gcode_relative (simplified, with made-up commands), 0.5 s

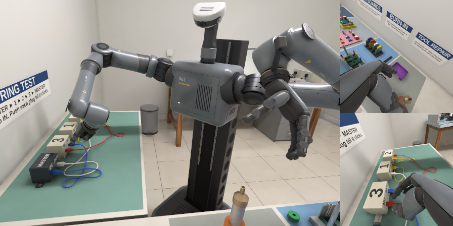R 520 -310 85, 53 -43 -72, -78 -58 -23, 2, tips 11 35 122, 25 62 125, 6 44 66, -13 42 59. L 391 374 321, 78 -12 -62, 18 -90 41, 96, tips 17 13 122, 29 -106 123, 6 -107 125, -18 -107 121. Base. Camera 828 446 506, -72 -59 -36, -65 76 5

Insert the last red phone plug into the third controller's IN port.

T1 G91 G1 X-0.2 Y65.5 Z48.8 A-6.8 B-5.0 C17.6 S32.8
T1 M100 (thumb) 2.3 -14.7 1.1
T1 M100 (index) 0.7 11.5 0.2
T1 M100 (middle) 0.0 -0.9 5.0
T1 M100 (ring) 0.2 -1.4 4.4
M100 (base) -0.2 0.0 -0.1
